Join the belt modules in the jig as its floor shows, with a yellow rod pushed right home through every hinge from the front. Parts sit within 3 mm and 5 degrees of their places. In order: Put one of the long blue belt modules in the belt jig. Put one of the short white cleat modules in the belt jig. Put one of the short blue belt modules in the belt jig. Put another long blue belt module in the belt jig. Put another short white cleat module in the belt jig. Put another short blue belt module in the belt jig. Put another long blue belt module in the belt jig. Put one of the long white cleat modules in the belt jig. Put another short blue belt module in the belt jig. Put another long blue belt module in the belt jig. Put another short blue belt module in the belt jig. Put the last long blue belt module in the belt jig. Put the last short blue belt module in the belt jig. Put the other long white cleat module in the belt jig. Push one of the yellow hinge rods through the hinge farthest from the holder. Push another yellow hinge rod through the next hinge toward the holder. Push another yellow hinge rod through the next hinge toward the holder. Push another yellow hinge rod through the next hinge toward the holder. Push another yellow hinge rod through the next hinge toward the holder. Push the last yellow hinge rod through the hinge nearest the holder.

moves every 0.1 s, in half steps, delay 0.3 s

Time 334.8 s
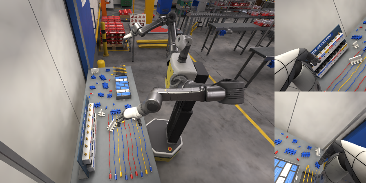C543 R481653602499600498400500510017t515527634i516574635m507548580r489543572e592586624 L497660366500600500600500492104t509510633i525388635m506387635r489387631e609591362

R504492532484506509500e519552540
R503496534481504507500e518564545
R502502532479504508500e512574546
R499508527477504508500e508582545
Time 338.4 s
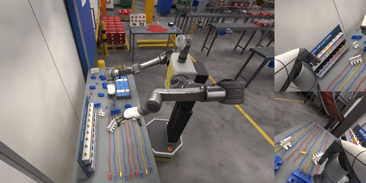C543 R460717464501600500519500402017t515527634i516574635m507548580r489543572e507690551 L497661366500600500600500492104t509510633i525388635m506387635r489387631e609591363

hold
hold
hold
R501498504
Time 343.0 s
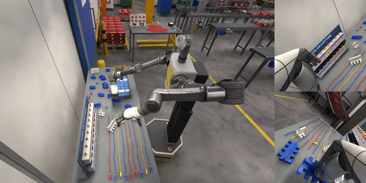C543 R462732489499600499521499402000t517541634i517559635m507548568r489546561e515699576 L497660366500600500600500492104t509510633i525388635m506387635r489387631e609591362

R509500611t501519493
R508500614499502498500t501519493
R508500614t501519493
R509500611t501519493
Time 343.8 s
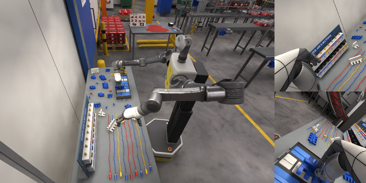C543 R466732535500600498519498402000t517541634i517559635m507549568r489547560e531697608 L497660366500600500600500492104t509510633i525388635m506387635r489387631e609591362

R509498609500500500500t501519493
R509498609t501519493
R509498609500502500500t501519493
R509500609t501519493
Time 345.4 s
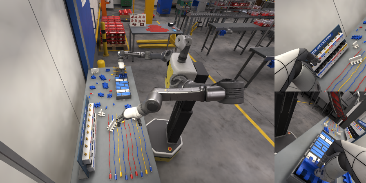C543 R469737595501600496517496402000t517541634i517559635m507549568r489547560e547689627 L497660367500600500600500492104t509510633i525388635m506387635r489387631e609591362

Rt501519493
Rt501519493
Rt501519493
Rt501519493
R504498499502502501500t501519493
R505500497504504501500t501519493
R505502495504504501500t501519493
R503506497t501519493
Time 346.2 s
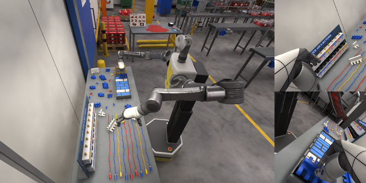C543 R469737594500600496517496402000t517541634i517559635m507549568r489547560e547689627 L497660367500600500600500492104t509510633i525388635m506387635r489387631e609591362

R502512499t501519493
R502516501t501519493
R502518501t501519493
R502516501t501518493
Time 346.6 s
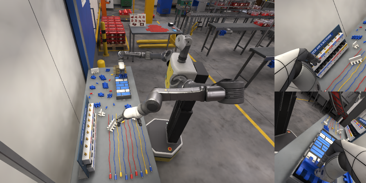C543 R470738594500600499515499401000t517541634i517559635m507549568r489547560e548690627 L498660367500600500600500492104t509510633i525388635m506387635r489387631e609591362

R502510499t501518493
Rt501519493
Rt501519493
Rt500519493
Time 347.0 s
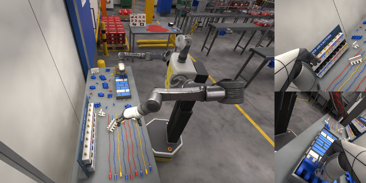C543 R470742594500600498515498401000t517541634i517559635m507549568r489547560e548691626 L497660367500600500600500492104t509510633i525388635m506387635r489387631e609591362

Rt500518493
Rt500510497i502491497
Rt500501500i500500501
R502496501t500499500i500501500
hold
Rt500500499i500500499
Rt500499499i500501499
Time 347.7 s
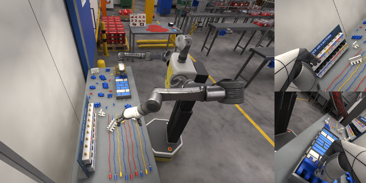C543 R470742594500600498515498401000t517539634i517561636m507549568r489547560e548691626 L497660367500600500600500492104t509510633i525388635m506387635r489387631e609591362

R502490499t499496500i499505500m500500501r500500501
R504474499t499491500i499510500m500500502r500498505
R500466494500502500500t499490500i499511500m500499504r500499505
R498468486500504500500t499493500i499507500m500498508r500499506
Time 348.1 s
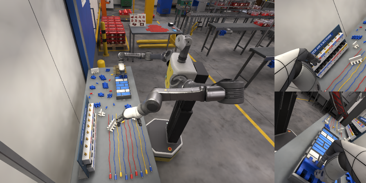C543 R470741594500600498515498401002t516537634i517563635m507549568r489547560e548691626 L497660367500600500600500492104t509510633i525388635m506387635r489387631e609591362

R493476465500512500500m500499505r500499506
R483484436500522500500m500498505
R476492411500530500500m500499504r500498503
R473496398500536500500r500499502
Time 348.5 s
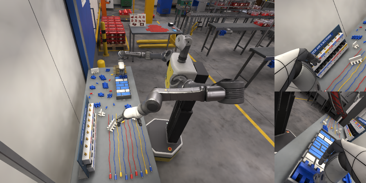C543 R469735590500600499511499401016t515528634i516573635m507547575r489545568e548689627 L498660367500600500600500492104t509510633i525388635m506387635r489387631e609591362

R471498392500538500500
R470498390499538502500m500501502
R470498390499538502500
R470500390499538502500
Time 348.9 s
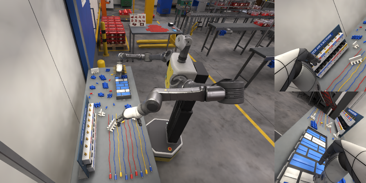C543 R463734570501600500486500401016t515527634i516574635m507546578r489543571e544695621 L497660366500600500600500492104t509510633i525388635m506387635r489387631e609591362

R470500390501538502500
R470500390501538502500
R469498390499538502500
R469498390499538502500
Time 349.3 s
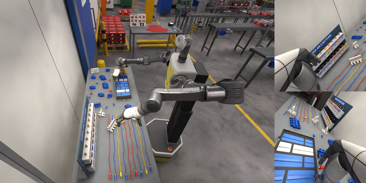C543 R456734546501600500459500409017t515527634i516574635m507547580r489544571e538701611 L497660366500600500600500492104t509510633i525388635m506387635r489387631e609591362

R470500390501538502500
R470498390501538502500
R470498390501538502500
R471500392501538502500
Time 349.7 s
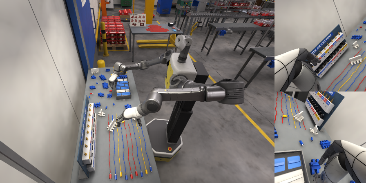C543 R449734523501600500436500423017t515527634i516574635m507547580r489544571e530707595 L497660366500600500600500492104t509510633i525388635m506387635r489387631e609591362

R471500392501538502500
R471500392501540502500e467492391
R470500390501538502500e456466406
R471498392501538504500e454454407
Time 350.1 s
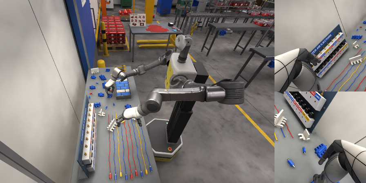C543 R442734499501600500417501444017t515527634i516574635m507547580r489544571e522710572 L497660366500600500600500492104t509510633i525388635m506387635r489387631e609591362

R470498394501538504500e466460387
R469498392501538502500e481462366
R473506398501536502500e484452370
R478516409501532502500e486440386
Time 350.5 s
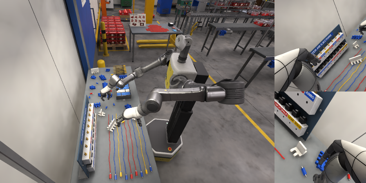C543 R435735476501600500405501470017t515527634i516574635m507547580r489544571e514702551 L497660366500600500600500492104t509510633i525388635m506387635r489387631e609591363

R482524434501524502500e491446413
R491532465501514502500e496464445
R497528488501508502500e501482473
hold
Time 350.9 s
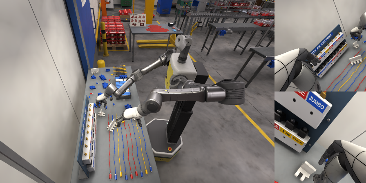C543 R429738456501600500400501492017t515527634i516574635m507547580r489544571e511691528 L497661366500600500600500492104t509510633i525388635m506387635r489387631e609590363

hold
R503498503
hold
hold
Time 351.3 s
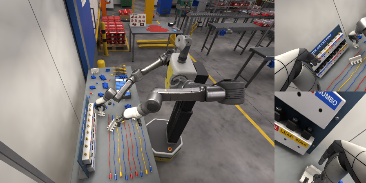C543 R428742455501600501400501495017t515527634i516574635m507547580r489544571e511690525 L497660367500600500600500492104t509510633i525388635m506387635r489387631e609591363

hold
R503498503
hold
R503498503
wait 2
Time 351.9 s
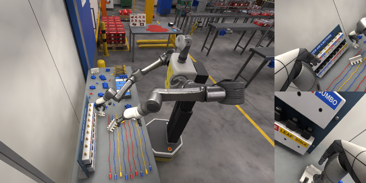C543 R428742455501600501400501495017t515527634i516574635m507547580r489544571e511690525 L497660366500600500600500492104t509510633i525388635m506387635r489387631e609591363

R503512503t500503500i500497500e499494498
R501524504499500502500t501504500i500496500e498494499
R499528504499498502500i500496500e499496498
R501524502t500504500i500496500e500498494
R502514501i500496500e502498493
Rt500503500i500496500
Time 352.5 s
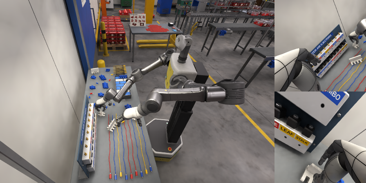C543 R428746455500600500400500495012t515530634i516571635m507547580r489544571e511689526 L497660366500600500600500492104t509510633i525388635m506387635r489387631e609590363

Rt501503500i501495500
Rt501503500i501495500
Rt501503500i501495500
Rt500503500i500495500
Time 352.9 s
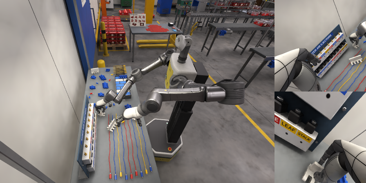C543 R428749455500600500400500495006t516534634i517566635m507547580r489544571e511689526 L497660366500600500600500492104t509510633i525388635m506387635r489387631e609591363

Rt500503500i500495500
Rt500503500i500495500
Ri501496498
Rt501510497i502489496m500500498r500500498
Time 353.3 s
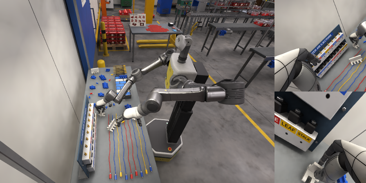C543 R428749455500600500400500495000t516538634i517560636m507547580r489544571e511689526 L497660366500600500600500492104t509510633i525388635m506387635r489387631e609591363

R503494503t502518493i503483492m500500496r500500497
R503470503t502520492i503482492r500500497e486476508
R503444505t502520493i504481492m500500497r500500497e471452524
R506420515500496500500t502519493m500500497r500500497e464442543
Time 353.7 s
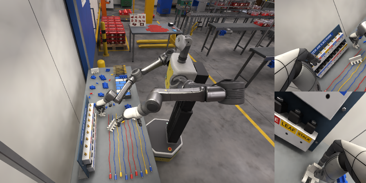C543 R428748455500600500400500495000t517539634i518558635m507547579r489544570e510689526 L497660366500600500600500492104t509510633i525388635m506387635r489387631e609591363

R512408528500490500500t502519493m500500497r500500497e466450559
R518418545500484500500t502519493m500500497r500500497e473466578
R524438558499480498500t502519493m500500497r500501497e482480588
R530464573499472498500t502519493m500500497r500501497
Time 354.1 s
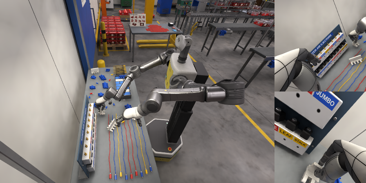C543 R428736457499600500400499493000t517540634i518558635m507547574r489544566e504679536 L497661366500600500600500492104t509510633i525388635m506387635r489387631e609591363

R536482588500468500500t502519493m500500497
R539494597500464500500t502519493m500501497r500501498
R539498599499462498500t502519493
R541500599499462498500t502519493r500501499
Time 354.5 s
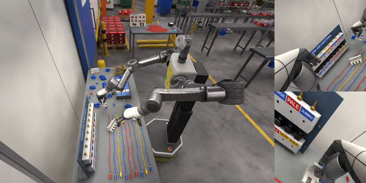C543 R434725469499600500403499476000t517540634i518558635m507547571r489545562e502678559 L497660366500600501600500492104t509510633i525388635m506387635r489387631e609591363

R541500599500464500500t502519493m500501499r500501499
R539498599500464500500t502519493
R539498599499462498500t502519493
R539500599499462498500t502519493
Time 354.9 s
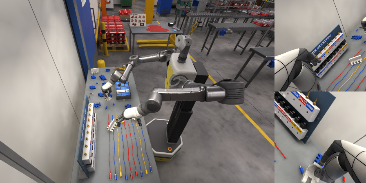C543 R442725490498600499413498451000t517540634i518558635m507548568r489546561e508678585 L497660366500600501600500492104t509510633i525388635m506387635r489387631e609591362

R539498599498462501500t502519493
R540498601498462501500t502519493
R540498601499464498500t502519493
R539500599499464498500t502519493
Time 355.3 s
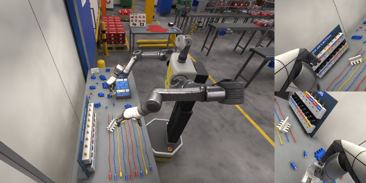C543 R450725510498600499429497430000t517540634i518558635m507549568r489546560e517673607 L497660366500600501600500492104t509510633i525388635m506387635r489387631e609591362

R539498599500462500500t502519493
R539498599500462500500t502519493
R539498599499462498500t502519493
R539500599499464498500t502519493
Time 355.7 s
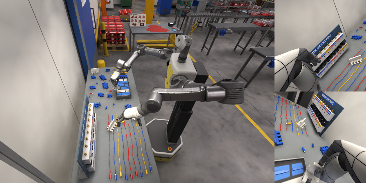C543 R458726531498600497450497413000t517540634i518558635m507549568r489546560e529663623 L497660366500600500600500492104t509510633i525388635m506387635r489387631e609591362

R537498600499464498500t502519493
R539500599499462498500t502519493
R539498599500462500500t502519493
R539500599500462500500t502519493e530492519
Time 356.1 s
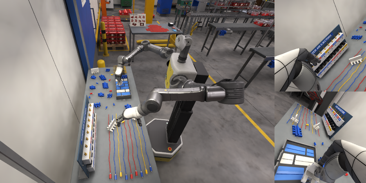C543 R466726551499600496475496403000t517540634i518558635m507549568r489546560e539657632 L497660366500600500600500492104t509510633i525388635m506387635r489387631e609591362

R536502594499464498500t502519493e523488515
R531508579499470498500t502519493e515498508
R524516560501476498500t502519493
R514524536501486498500t502519493
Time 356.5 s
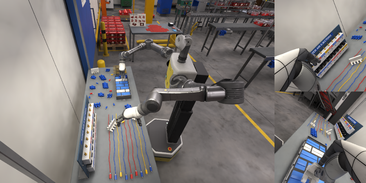C543 R474726572499600495503495400000t517540634i518558635m507549568r489546560e547655637 L497660367500600500600500492104t509510633i525388635m506387635r489387631e609591362

R507530517t502519493
R503520505t502519493
Rt502519493
Rt502519493
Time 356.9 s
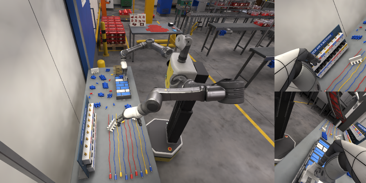C543 R478730582501600495517495402000t517540634i518558635m507549568r489546560e548657637 L498660367500600500600500492104t509510633i525388635m506387635r489387631e609591362

Rt502519493
Rt502519493
Rt502519493
Rt502519493
Rt502519493
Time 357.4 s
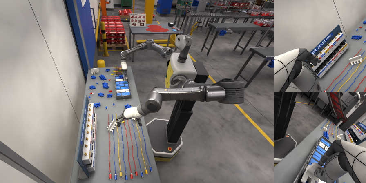C543 R478732583501600495517495402000t517540634i518558635m507549568r489546560e548658637 L497660367500600500600500492104t509510633i525388635m506387635r489387631e609591362

R501498498t502519493
Rt502519493
Rt502519493
Rt502519493
R501500502498502501500t502519493
R501500504496506501500t502519493
R501504504496506501500t502519493
R502506501t502519493
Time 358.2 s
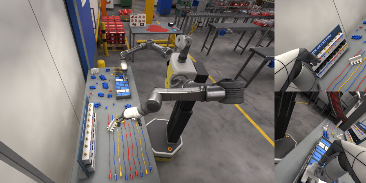C543 R478732582501600495517495401000t517540634i518558635m507549568r489546560e548658637 L497660367500600500600500492104t509510633i525388635m506387635r489387631e609591362

R502512499t502519493
R502516499t502519493
R502518499t502519493
R504516499t502519493
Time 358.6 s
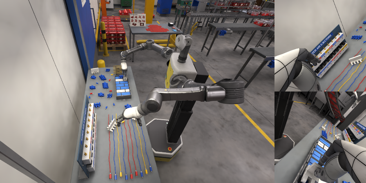C543 R478733583500600493514493401000t517540634i518558635m507549568r489546560e549659637 L498660367500600500600500492104t509510633i525388635m506387635r489387631e609591362

R504510501t502519493
R502502501500500500500t502519493
Rt502519493
Rt502519493
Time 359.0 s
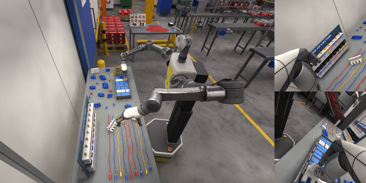C543 R478737583501600493513493401000t517540634i518558635m507549568r489546560e549661637 L497660367500600500600500492104t509510633i525388635m506387635r489387631e609591362

R502500499t502519493
Rt502519493
Rt502519493
Rt502519493
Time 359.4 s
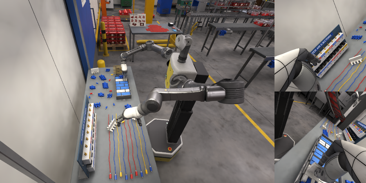C543 R478737583501600493513493401000t517540634i518558635m507549568r489546560e549661637 L497660367500600500600500492104t509510633i525388635m506387635r489387631e609591362

Rt502519493
Rt502519493
Rt502519493
Rt502519493
Rt502514495i503485494
Rt501505499i501495499
Rt500499500i499500500
R504498499i499500500
Rt500499500i500500499
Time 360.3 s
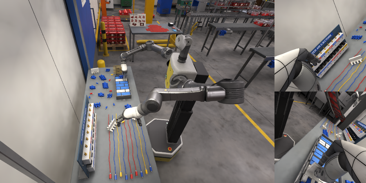C543 R478737583501600493513493401000t517540634i519558636m507549568r489546560e549661637 L497660367500600500600500492104t509510633i525388635m506387635r489387631e609591362

Ri500501499
R502494501t500498499i500503499
R502470501t499493500i499509500m500498503r500499503
R500448500t498490500i498512500m500499505r500499506
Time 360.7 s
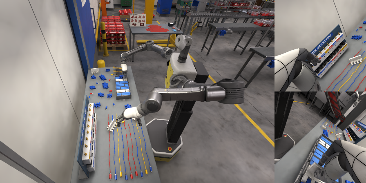C543 R478737583501600493513493401001t516537634i518560636m507549568r489546560e549661637 L497660367500600500600500492104t509510633i525388635m506387635r489387631e609591362

R497450495500504500500t499491500i499510500m500499508r500499507e499472502
R488466487500510500500t499496500r500499506
R471480470500520500500m499500503r500499505
R458490458502528499500m499500502
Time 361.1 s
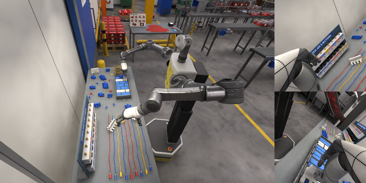C543 R478730583500600493513493401013t515530634i516570635m507548572r489545564e550657638 L497660367500600500600500492104t509510633i525388635m506387635r489387631e609591362

R451494449502534499500m500500502r500499502
R448496446501536502500m500500502
R448498446501536502500m500500502
R448498446501536502500m500500502e463498477
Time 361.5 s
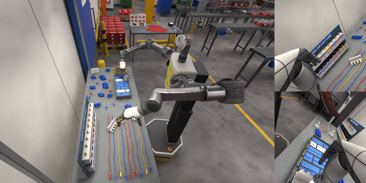C543 R471727576500600494497494400017t515527634i517574635m507547577r489544570e545656636 L497660367500600500600500492104t509510633i525388635m506387635r489387631e609590362

R446496446501538502500m500500502
R446496446501538502500
R446498446501536502500
R446498446502536501500
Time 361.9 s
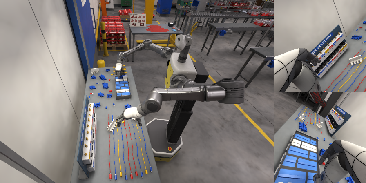C543 R459727564499600495471496404017t515527634i517574635m507547579r489543571e538656631 L498660367500600500600500492104t509510633i525388635m506387635r489387631e609591362

R446498446502538501500
R446498446501538502500
R448500446501536502500
R446498446501536502500
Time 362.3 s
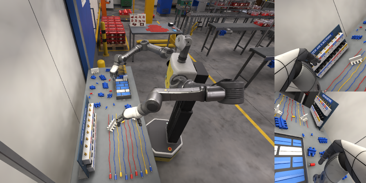C543 R447726553499600497446497416017t515527634i517574635m507547580r489543571e529657624 L497660366500600500600500492104t509510633i525388635m506387635r489387631e609591362

R446498446501538502500
R447498448502538499500
R447500448502538499500
R446500446502538501500
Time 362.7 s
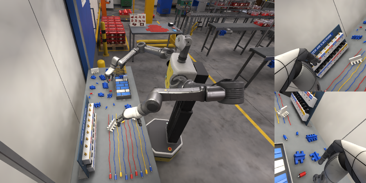C543 R435726542499600498426498433017t515527634i517574635m507547580r489543571e520662614 L497660366500600500600500492104t509510633i525388635m506387635r489387631e609591362

R446504446501536502500e456522421
R449510449501534502500e460518420
R458526459502530501500
R469542471502524501500
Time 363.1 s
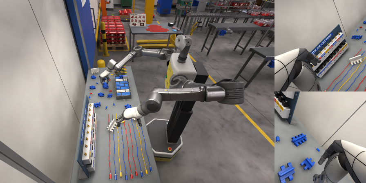C543 R423727530500600499410500456017t515527634i517574635m507547580r489543571e511667599 L497660366500600500600500492104t509510633i525388635m506387635r489387631e609591362

R484558486501514502500
R495568495
R501564502
R501550504
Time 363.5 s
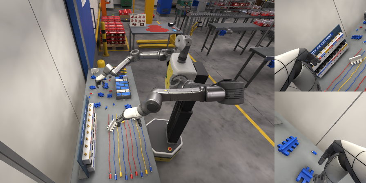C543 R415734522501600500403501474017t515527634i517574635m507547580r489543571e506673586 L497661366500600500600500492104t509510633i525388635m506387635r489387631e609591363

R502528501
R502508501
R502500501500502500500
R503498503
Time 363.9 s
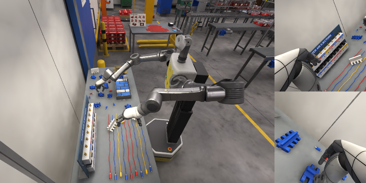C543 R414746521500600500403500475017t515527634i517574635m507547580r489543571e507680583 L497660366500600500600500492104t509510633i525388635m506387635r489387631e609591363

R503498503500500500500
R502500501t500501500
R502512501t501504500i500496500
R503524503
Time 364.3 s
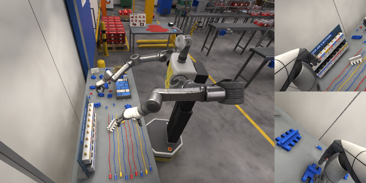C543 R414746521500600500403500476017t515527634i517574635m507547580r489543571e508680583 L497660366500600500600500492104t509510633i525388635m506387635r489387631e609591363

R503530503t501504500
R501526504t501503500i500496500
R501514502t501503500
R502504501t501503500i500496500
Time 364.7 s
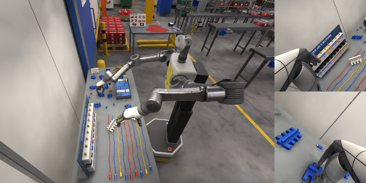C543 R414750522501600500403501475012t515531634i517571635m507547580r489543571e508683582 L497660366500600500600500492104t509510633i525388635m506387635r489387631e609591362

Rt500503500i500496500
Rt500503500i500496500
Rt500503500i500496500
Rt500503500i500495500
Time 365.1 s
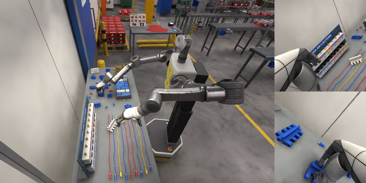C543 R414753522500600500403500475006t516535634i517567635m507547580r489543571e508684581 L497660366500600500600500492104t509510633i525388635m506387635r489387631e609591363

Rt501503500i501495500
Rt501503500i501495500
Rt500499500
Rt500507498i501493497m500500499r500500499
